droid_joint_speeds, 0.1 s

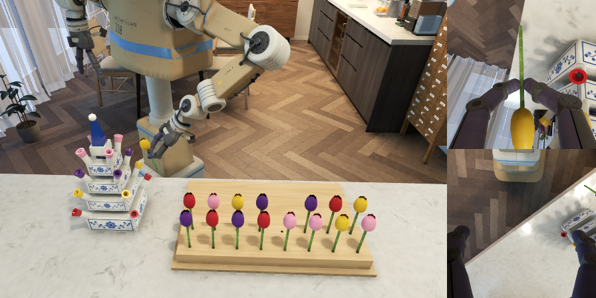R joints 116 -16 -90 87 -84 25 104, 282 37 340, 0 0 -100, 0 100 0, 126, tips 0 -74 146, 0 74 147. L joints 32 86 -90 131 -3 -13 -21, 252 281 128, 41 -52 -75, 58 78 -24, 1, tips 0 9 147, 0 -8 147. Torso joints 743. Base. Camera 678 1019 714, -59 -57 -57, -69 73 0

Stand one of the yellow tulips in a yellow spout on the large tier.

[0.00, 0.00, 0.00, 0.00, 0.00, 0.00, 0.01, 0.00, 0.000, 0.000, 0.000, 0.000, 0.000, 0.000, 0.66, -0.84, 0.39, -0.02, -1.33, -0.60, 0.45, 1.00, 0.000, 0.000, 0.000, 0.000, 0.000, 0.000, 0.000, 0.000, 0.000, 0.00]
